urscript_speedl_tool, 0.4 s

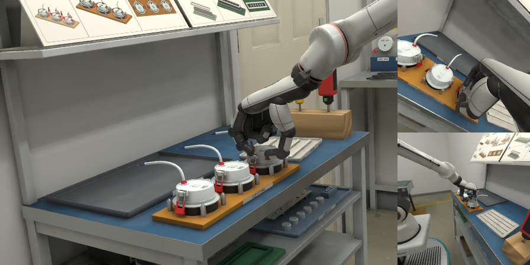R 105 320 1136, -13 99 6, -82 -14 56, 10, tips 25 44 154, 25 90 156, 9 61 105, -14 57 94, -30 56 84. Base. Camera 372, -2 22 98, 100 9 0

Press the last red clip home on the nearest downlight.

speedl(in_tool([-0.012, 0.008, -0.046, 0.04, 0.02, 0.04]), a=5)
rq_move(206)
set_thumb([-0.004, -0.030, 0.008])
set_index([-0.004, 0.031, 0.005])
set_middle([0.000, 0.000, 0.000])
set_ring([0.000, 0.000, 0.000])
set_little([0.000, 0.000, 0.000])
set_base([0.000, 0.000, 0.000])
